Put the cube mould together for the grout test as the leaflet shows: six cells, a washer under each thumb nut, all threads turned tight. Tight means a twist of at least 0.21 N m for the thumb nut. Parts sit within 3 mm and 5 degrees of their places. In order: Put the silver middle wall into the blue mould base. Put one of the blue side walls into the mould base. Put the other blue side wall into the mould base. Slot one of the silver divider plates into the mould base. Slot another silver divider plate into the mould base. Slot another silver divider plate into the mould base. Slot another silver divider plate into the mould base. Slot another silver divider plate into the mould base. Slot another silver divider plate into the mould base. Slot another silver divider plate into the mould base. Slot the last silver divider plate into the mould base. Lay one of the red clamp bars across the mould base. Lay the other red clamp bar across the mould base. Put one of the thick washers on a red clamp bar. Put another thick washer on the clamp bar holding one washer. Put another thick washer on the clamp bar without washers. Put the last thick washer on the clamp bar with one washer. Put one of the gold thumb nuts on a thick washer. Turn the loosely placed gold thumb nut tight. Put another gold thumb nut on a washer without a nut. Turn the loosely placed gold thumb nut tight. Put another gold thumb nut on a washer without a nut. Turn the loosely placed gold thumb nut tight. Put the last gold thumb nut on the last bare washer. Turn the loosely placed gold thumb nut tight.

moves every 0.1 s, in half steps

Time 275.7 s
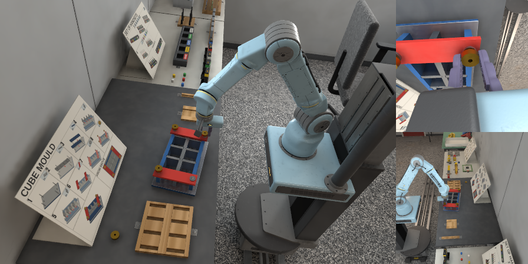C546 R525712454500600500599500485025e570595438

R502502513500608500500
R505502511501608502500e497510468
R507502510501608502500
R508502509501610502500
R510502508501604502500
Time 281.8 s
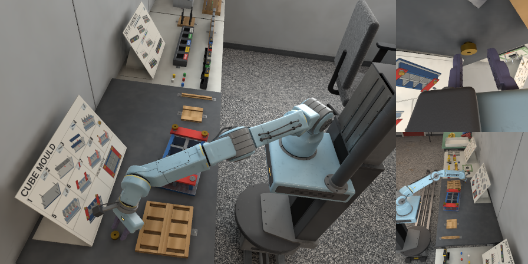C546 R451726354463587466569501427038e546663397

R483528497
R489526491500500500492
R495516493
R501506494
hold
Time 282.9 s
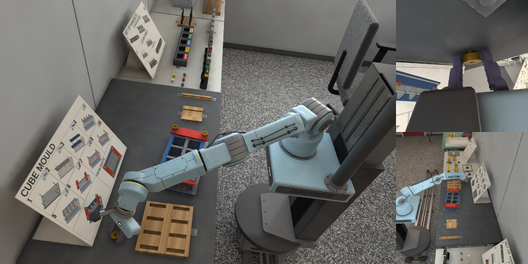C546 R449730353463587466568501427030e543673400

hold
hold
hold
hold
hold
hold
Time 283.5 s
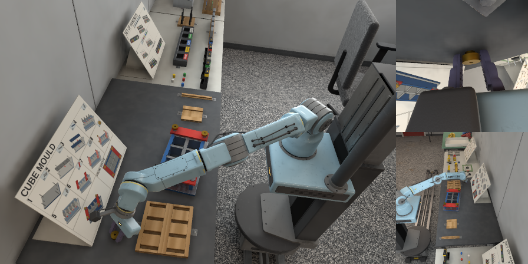C546 R449730353463587466568501427027e543673400

R504482502
R507462507
R518456516
R528464527
R535466527
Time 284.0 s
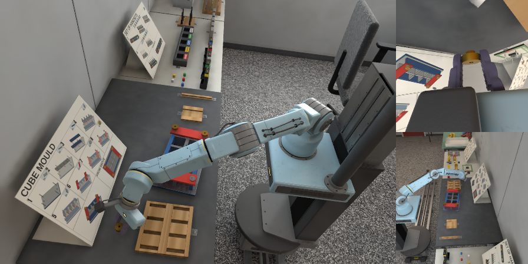C546 R454721357463586466569501427027e547657396

R541468535
R550472545500500500500
R561472550
R569472555
R573472561
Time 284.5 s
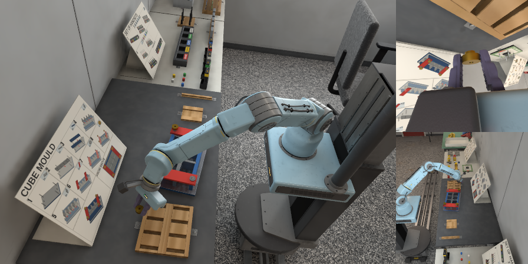C546 R471714369463586466569501428027e557630399

R576472565499498498500
R578472565
R577472566
R578472565502500499500
R576474565502498499500
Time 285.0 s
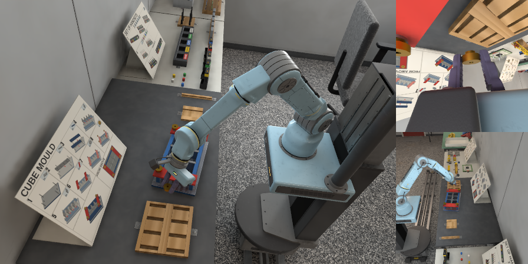C546 R493706386463586465570501429027e566606415

R577476563
R577480563
R572488555499500498500
R552506537
R532522519
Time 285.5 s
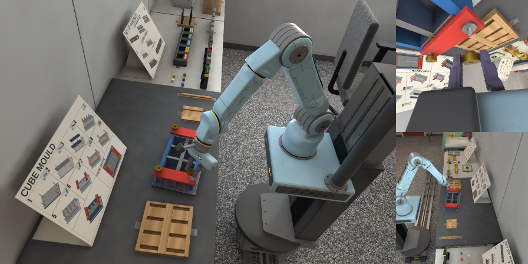C546 R511704400464586465571501430027e574594431

R515524507
R504514502500498500500
R500508500
R498506501
hold
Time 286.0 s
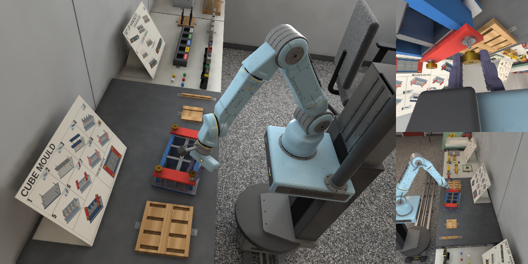C546 R512708400465587464572501430027e571595432

hold
hold
R500502500501502502500
R503504501
R503504501e499502498
R503504501e498502501
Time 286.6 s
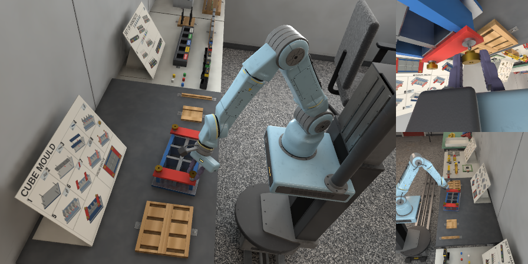C546 R513708400464586465571502430027e571595431

R501506502e498504497
R500508500e495504493
R500508500e494504492
R500508500e497504492
R500506500e498504494
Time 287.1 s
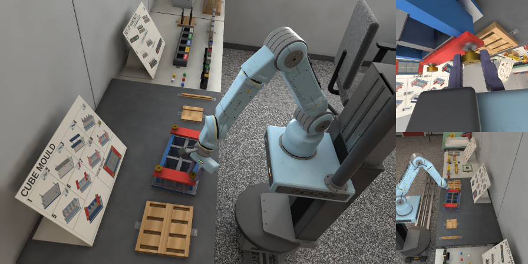C546 R513710400464586465571502430027e571596430

Re499502498
hold
hold
R500500500500502500511
hold
hold
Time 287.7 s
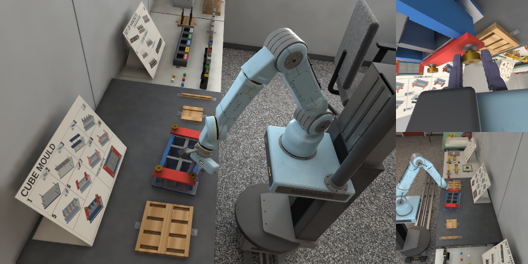C546 R513710400464586466570501429033e571597429

hold
R503502501501498497500
R504504499504498492500e494500519
R499502503509500492500e491502523
R494500502508500494500
